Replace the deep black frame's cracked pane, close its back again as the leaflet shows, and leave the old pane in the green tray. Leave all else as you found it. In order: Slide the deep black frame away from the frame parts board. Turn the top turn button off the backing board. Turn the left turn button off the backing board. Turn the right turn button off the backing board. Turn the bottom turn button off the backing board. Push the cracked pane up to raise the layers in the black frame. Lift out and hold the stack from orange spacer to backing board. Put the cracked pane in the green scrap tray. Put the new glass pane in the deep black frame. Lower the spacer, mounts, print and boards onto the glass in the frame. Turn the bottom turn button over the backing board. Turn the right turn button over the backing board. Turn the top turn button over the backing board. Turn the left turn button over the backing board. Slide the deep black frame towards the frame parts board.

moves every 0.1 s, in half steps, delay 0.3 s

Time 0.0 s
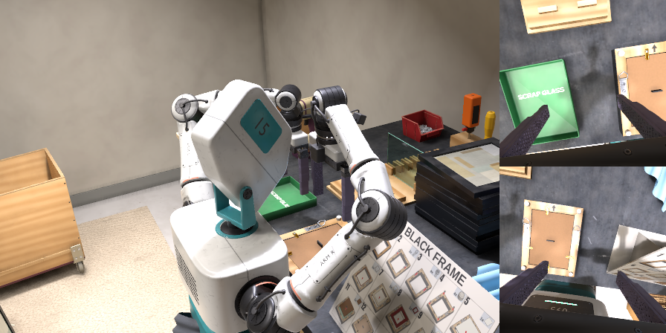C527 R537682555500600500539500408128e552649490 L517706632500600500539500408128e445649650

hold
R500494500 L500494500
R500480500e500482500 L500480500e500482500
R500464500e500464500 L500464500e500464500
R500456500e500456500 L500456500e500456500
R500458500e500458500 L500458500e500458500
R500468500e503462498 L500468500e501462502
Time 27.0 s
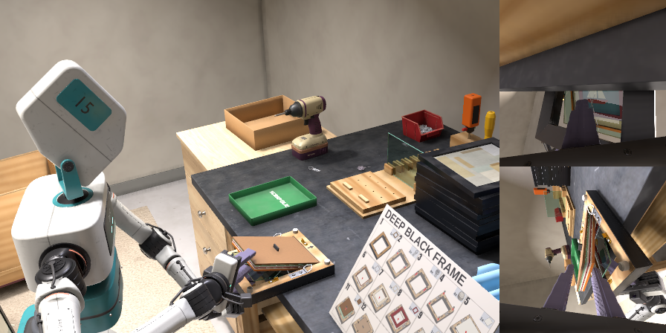C527 R484714552538527589468594485034e405693439 L489730562559428465490450586000e404757642

R513506506
R527514511e528492513
R533516514e532492515
R532514512e531494513
R520508508e520500508
R507502503 L501498502
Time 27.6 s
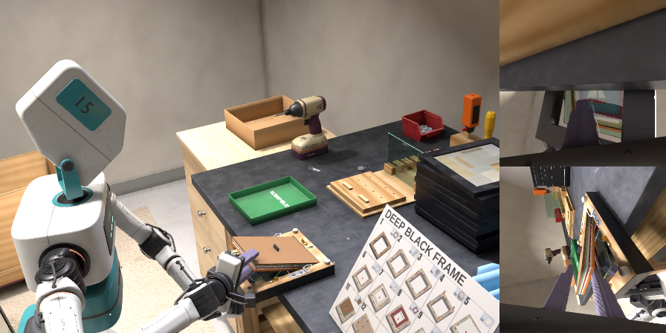C527 R488716553537527589468594485034e410692441 L489730562559428465490450586000e404756641

hold
R500498500500500500466
hold
hold
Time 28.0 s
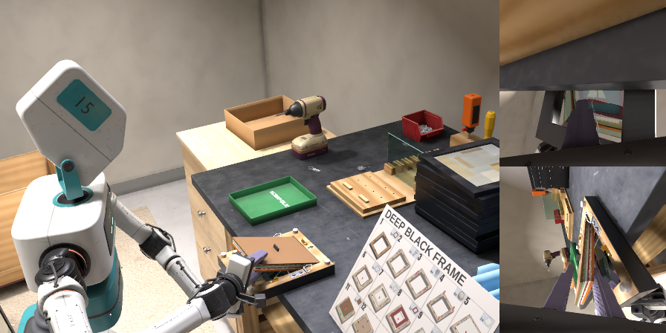C527 R491718555537527589468594485034e413692442 L489730562559428465490450586000e404757642

R500500500
hold
hold
hold
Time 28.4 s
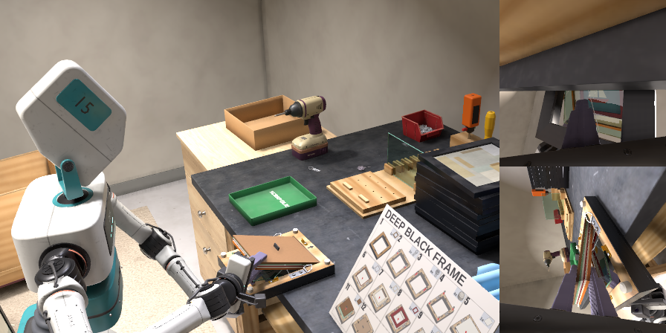C527 R491717555537527589468594485021e413692442 L489730562559428465490450586000e404757642

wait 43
R500498500
R499492498
R496482498
R496468498
R496454498
R493438497
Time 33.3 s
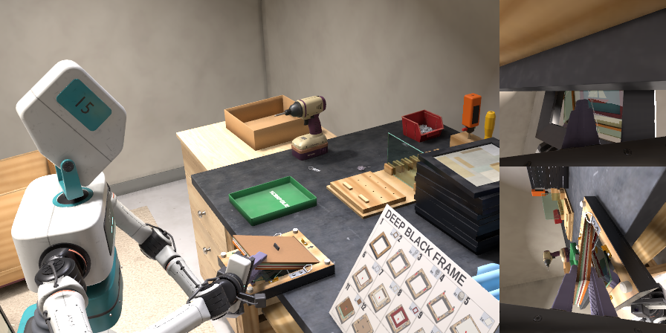C527 R491717555537528589468593484021e413691442 L489731562559428465490450586000e404757642

R492432498
R494454499
R498482501
hold
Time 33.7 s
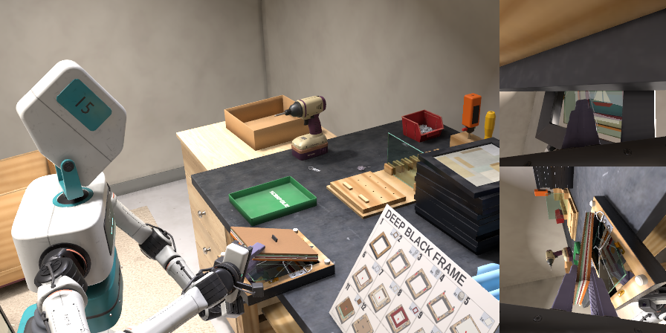C527 R490708554537528588467593484021e411689441 L489731562559428465490450586000e404757642

hold
hold
hold
hold
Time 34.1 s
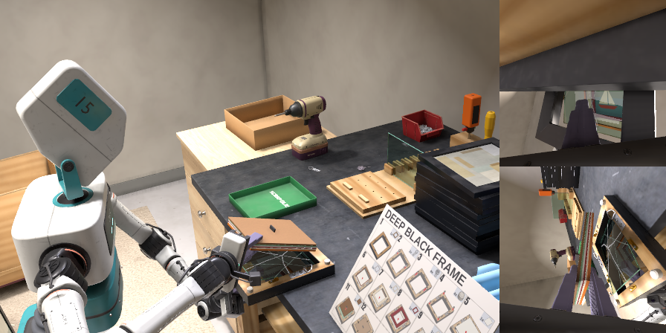C527 R490702554537528589468593484021e411688441 L489731562559428465490450586000e404757642

hold
L506498501492498510500
L511498505486498522500
L513500506483496526500
L514502507484496527500
L513502506484496527500
L513500506483496526500
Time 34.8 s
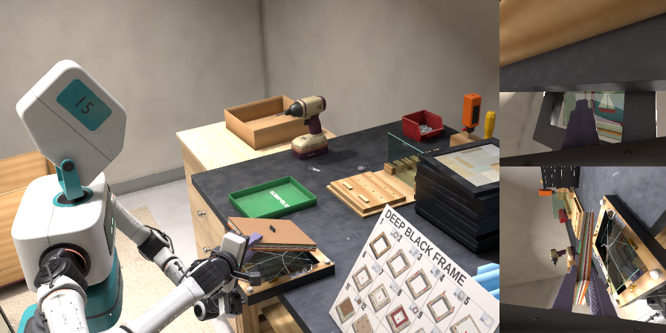C527 R489702554537528589468593484021e411688441 L490730562565431469493454588000e402758641

L513500506483496526500
L511502505486496522500
L501500502499500503500
L492496498513502484500
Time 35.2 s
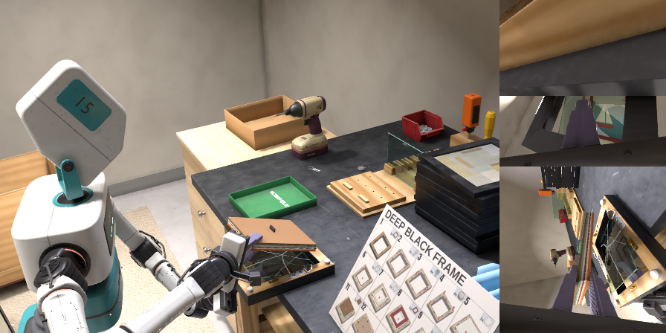C527 R489702554537528589468593484021e411688441 L494731564580444480499466594000e394763637

L487494494519504475500
L486492493520504472500
L486492493520504472500
L486494493520504472500
